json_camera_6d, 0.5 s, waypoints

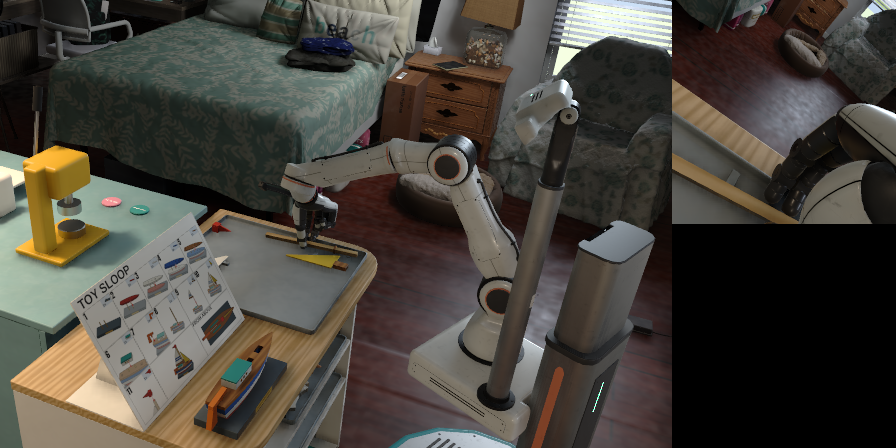R -88 45 2073, -8 87 48, 36 -43 83, 16, tips 22 47 176, 34 86 178, 9 84 177, -14 57 94, -30 55 85. Base. Camera 1070, 9 -87 -48
{"arm": {"position": [-0.088, 0.045, 2.073], "rotation": [-0.928, -0.245, 0.281, 0.363, -0.425, 0.829], "gripper": 0.016, "thumb": [0.022, 0.047, 0.176], "index": [0.034, 0.086, 0.178], "middle": [0.009, 0.084, 0.177], "ring": [-0.014, 0.057, 0.094], "little": [-0.030, 0.055, 0.085]}, "base": [0.000, 0.000, 0.000]}

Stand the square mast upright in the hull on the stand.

{"arm": {"position": [-0.087, 0.046, 2.074], "rotation": [-0.928, -0.244, 0.280, 0.362, -0.422, 0.831], "gripper": 0.007, "thumb": [0.021, 0.051, 0.176], "index": [0.034, 0.079, 0.178], "middle": [0.009, 0.080, 0.178], "ring": [-0.014, 0.057, 0.094], "little": [-0.030, 0.055, 0.084]}, "base": [0.000, 0.000, 0.000]}
